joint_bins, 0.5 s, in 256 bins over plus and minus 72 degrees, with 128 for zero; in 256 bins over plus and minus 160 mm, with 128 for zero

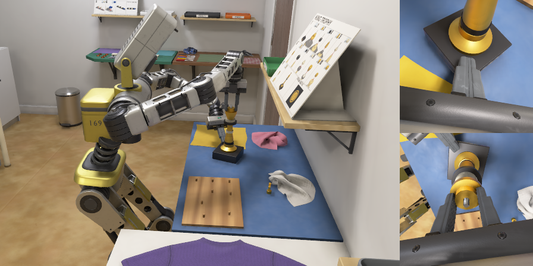R joints 108 -16 -86 48 -76 102 -21, 445 128 233, -1 -1 -100, 100 -5 -1, 31. L joints 65 73 -83 110 -60 40 -58, 427 186 51, 23 -74 -63, -96 -30 -1, 0. Torso joints 320. Base. Camera 284 -1310 751, 2 91 -41, 100 -1 2

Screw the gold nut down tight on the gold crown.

128 128 127 128 129 128 143 57 128 128 128 128 128 128 128 10 128 128 128 128
